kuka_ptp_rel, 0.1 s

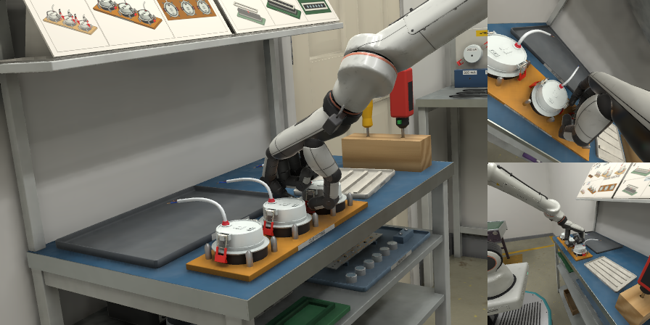R joints -21 -13 133 -43 29 26, 534 129 31, 10 -16 -98, 98 21 6, 12, tips 24 43 155, 25 91 156, 9 61 105, -14 57 94, -30 55 84. Torso joints 288. Base. Camera -223 966 372, 72 -66 -22, -69 -72 -9

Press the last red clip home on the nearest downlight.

PTP_REL {A1 0.50, A2 -0.83, A3 -0.43, A4 2.43, A5 0.68, A6 -2.78}
GRIP(11.5)
